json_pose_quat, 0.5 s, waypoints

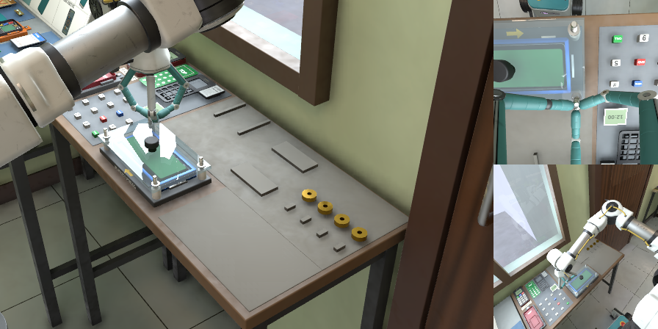R 483 175 21, 0 0 -100, 44 90 0, 9, tips 0 -10 167, 10 6 168, -9 5 168. Base. Camera 42 -926 782, 42 69 -59, 86 -51 1
{"arm": {"position": [0.483, 0.175, 0.021], "rotation": [0.001, 0.226, 0.974, -0.001], "gripper": 0.009, "thumb": [0.000, -0.010, 0.167], "index": [0.010, 0.006, 0.168], "middle": [-0.009, 0.005, 0.168]}, "base": [0.000, 0.000, 0.000]}

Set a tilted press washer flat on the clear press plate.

{"arm": {"position": [0.484, 0.175, 0.037], "gripper": 0.000, "thumb": [0.000, -0.006, 0.165], "index": [0.004, 0.003, 0.165], "middle": [-0.003, 0.001, 0.164]}}
